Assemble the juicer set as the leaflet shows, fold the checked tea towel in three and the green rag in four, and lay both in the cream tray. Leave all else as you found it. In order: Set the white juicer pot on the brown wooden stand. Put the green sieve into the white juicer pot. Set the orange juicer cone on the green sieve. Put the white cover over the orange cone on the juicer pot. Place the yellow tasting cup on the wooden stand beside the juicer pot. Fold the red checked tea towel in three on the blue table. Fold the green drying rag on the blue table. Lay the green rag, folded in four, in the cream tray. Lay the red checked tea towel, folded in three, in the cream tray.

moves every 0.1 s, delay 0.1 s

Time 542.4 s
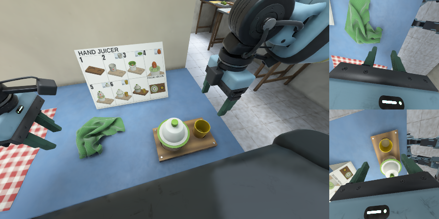C552 R538568311499600500527500404092e614523300 L427571280500600500527500404040e366533235 E485552

R499500500 B499508500
B499511500
B499513500
B499515500
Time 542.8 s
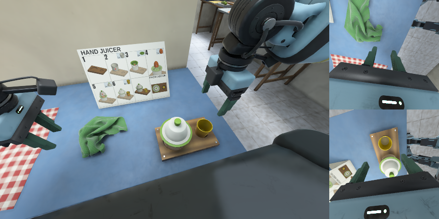C552 R538568311499600500527500404092e613523300 L427571280500600500527500404040e366533235 E485552

B499517500
B498519500
B498521500
B498523500
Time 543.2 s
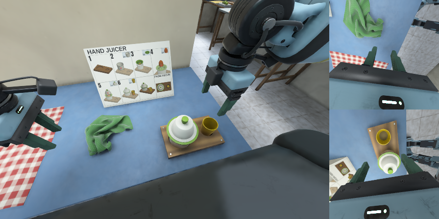C552 R538568311499600500527500404092e613523300 L427571280500600500527500404040e365533235 E485552

B498525500
B498527500
B498529500
B498531500
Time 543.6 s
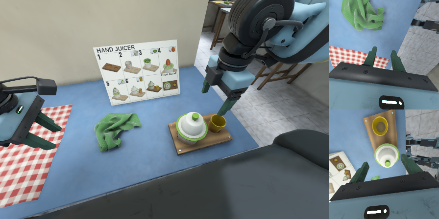C552 R538568311499600500527500404092e613523300 L427571280500600500527500404040e365533235 E485552

B498532500
B497533501
B497534501
B497536500
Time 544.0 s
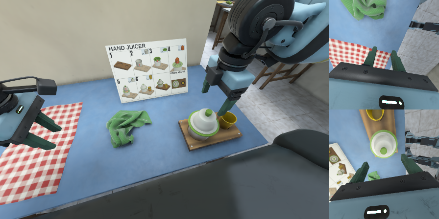C552 R538568311499600500527500404092e612523300 L427571280500600500527500404040e365533235 E485552

B497537500
B497537500
B498538500
B497539500
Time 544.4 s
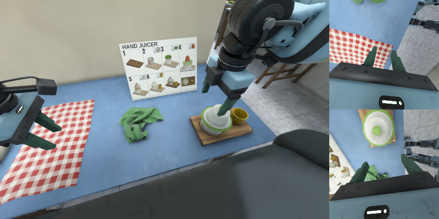C552 R538568311499600500527500404092e612523300 L427571280500600500527500404040e364533235 E485552

B497539500
B497539500
B497540500
B497540500
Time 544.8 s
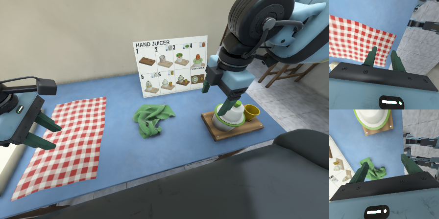C552 R538568311499600500527500404092e612523300 L427571280500600500527500404040e364533235 E485552

B497540500
B497539500
B497539500
B497539501
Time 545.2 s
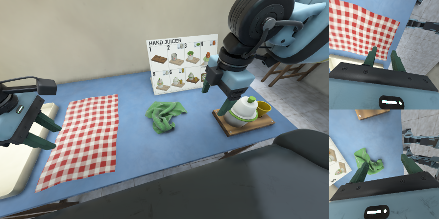C552 R538568311500600500527500404092e612523300 L427571280500600500527500404040e365533235 E485552

B497538501
B497537500
B497536500
B497535500
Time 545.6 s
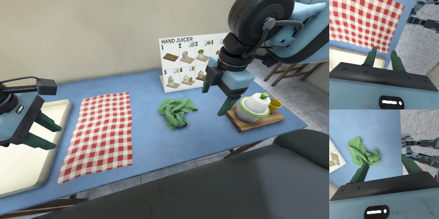C552 R538568311500600500527500404092e613523300 L427571280500600500527500404040e365533235 E485552

B498534500
B498532500
B498531500
B498530500
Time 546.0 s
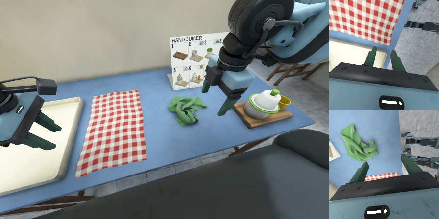C552 R538568311500600500527500404092e613523300 L427571280500600500527500404040e365533235 E485552

B498528500
B498526500
B498524500
B498522500
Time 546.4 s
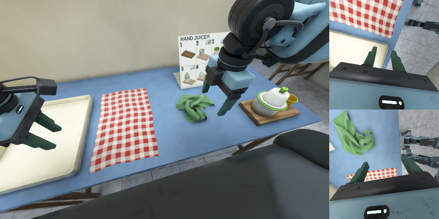C552 R538568311500600500527500404092e613523300 L427571280500600500527500404040e365533235 E485552

B498521500
B498519500
B499516500
B499514500
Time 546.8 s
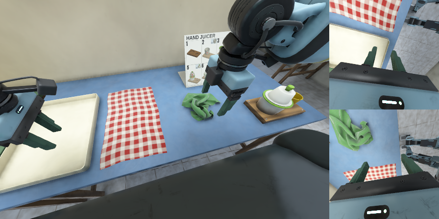C552 R538568311500600500527500404092e614523301 L427571280500600500527500404040e366533235 E485552

B499512500
B499509500
R500500500 B500507500
B500505500
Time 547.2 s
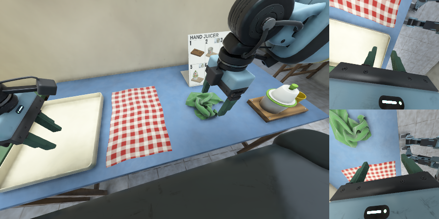C552 R538568311500600500527500404092e614523301 L427571280500600500527500404040e366533235 E485552

hold
hold
hold
E503500
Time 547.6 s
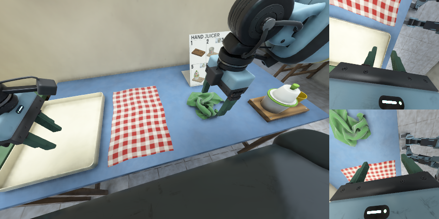C552 R538568311499600500527500404092e614523301 L427571280500600500527500404040e367533235 E485552

E519503
E543506
E559508
E555507
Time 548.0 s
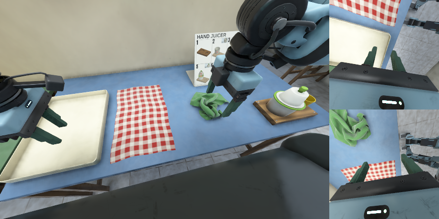C553 R546568307499600500517500401092e621523289 L432571288500600500517500401040e368533249 E491553

hold
hold
hold
hold
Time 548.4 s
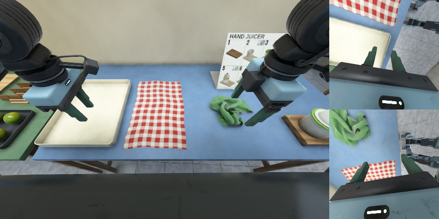C554 R557567299499600500502500400092e628522270 L442570298500600500501500400040e372533270 E500554

hold
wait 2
R495506509500500500460 L503507511
R490514520500500500460 L507515524
R486521530500500500460 L510522535
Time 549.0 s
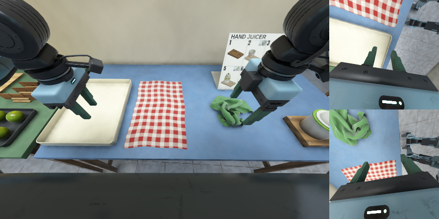C554 R555570303499600500501500400074e626523273 L443573303500600500501500400040e374534273 E500554

R483524535500501500466 L511525541500501500500
R481525537 L512527543
R481526537e475507525 L512528544e521510520
R481526537 L513528544e522509519
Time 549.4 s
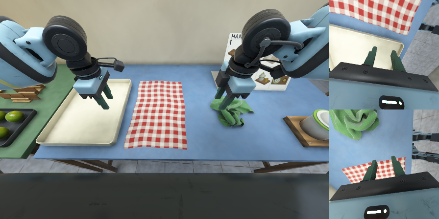C554 R547581319500600499500499400040e616527283 L448585321500600499500499400040e383539282 E500554

R481526538 L513527544e526510520
R481526539501501500500 L513527544501501500500e527512519
R481526538 L512528545e529512518
R481526537 L512528544e532512518
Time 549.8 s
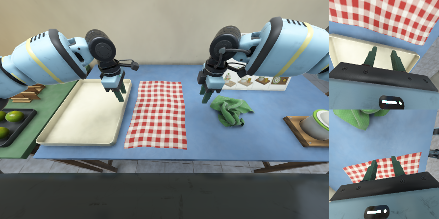C554 R538592335500600499499499400040e603532293 L454597341499600499499499400040e395544291 E500554

R481526538 L513527544e536512517
R481527538 L513528543500501499500e539512516
R481525538501501500500 L512525542
R481526537 L509521533
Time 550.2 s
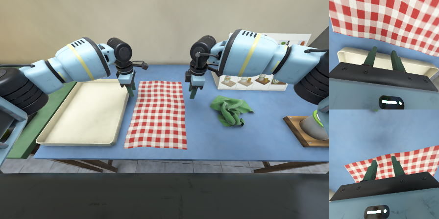C554 R529604352500600499499499400040e587539300 L459609359500600498498498400040e412549298 E500554

R482523535 L506513522
R486518526500500500500 L503506512
R490512518 L502502505
R495506510
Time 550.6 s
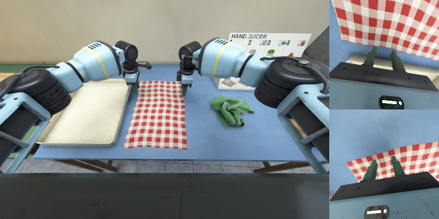C554 R523612364500600499498499400040e570546303 L461613366500600499498499400040e421551300 E500554

R498503504
R500500502
hold
hold
hold
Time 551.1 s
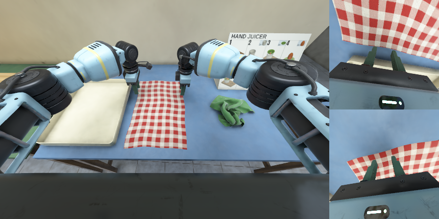C554 R523613365500600500499500400040e568546303 L461613366500600500498500400040e420551300 E500554

R499510498 L502510499
R499519496501501500500 L504519497
R500522496 L504522497
R500517497 L503518499501500501500
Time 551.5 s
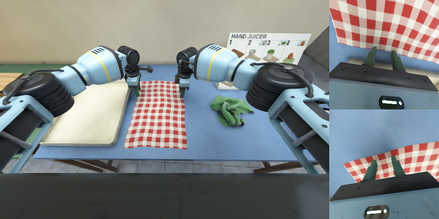C554 R522619364500600500498500400040e569549303 L462619365500600500498500400040e421555300 E500554

R499514498 L501515499
R499510499 L500512499
R500506500
L500503500
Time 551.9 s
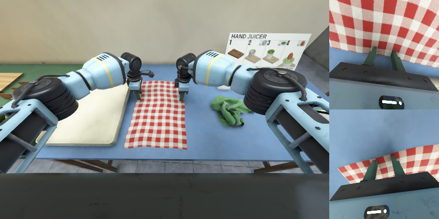C554 R522623363500600501498501400040e568552303 L462623365499600501498501400040e422557300 E500554

hold
hold
R500503500500500499490 L501503500500500500490
R499504500500500499490 L501504500500500500490
R498504500499500500490 L502504500500500499490
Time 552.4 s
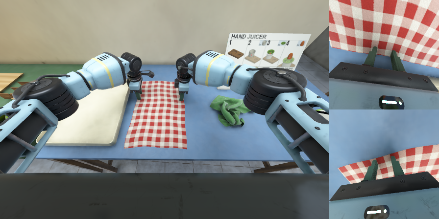C554 R522623363500600501498501400031e568552303 L463623365499600501498501400030e422557300 E500554

R499504500499500500490 L501504500500500500490
R498504500500500500490 L501504501499500500490
R499504500500500500490 L501504501499500500490
R499504500499500500491 L502504500500500500490
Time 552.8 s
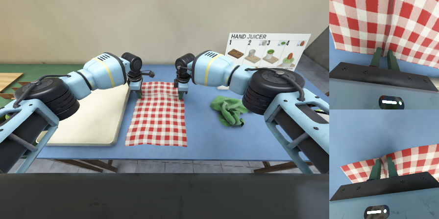C554 R521623363500600501498501400011e567552303 L463623365500600500499500400011e423557300 E500554

R499502500499500500494 L502503500500500500494
R499497500500500500495 L501497500500500500495
R499491500 L501491500
R500490500 L500490500
